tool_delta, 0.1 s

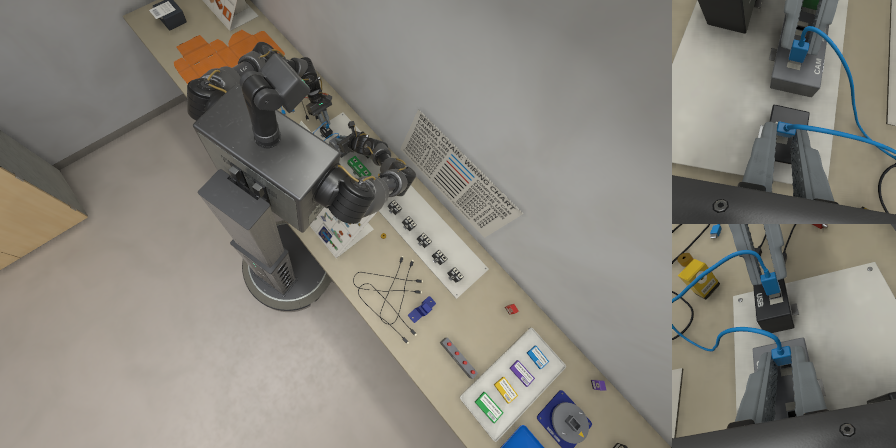R 106 1435 922, -46 67 57, 78 0 63, 15. L 40 1429 1003, 37 81 -45, -78 0 -63, 15. Base. Camera 2284, 6 94 32, 100 -6 0

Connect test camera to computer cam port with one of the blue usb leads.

R497499502500500500485 L498501504500500500485 B500500500
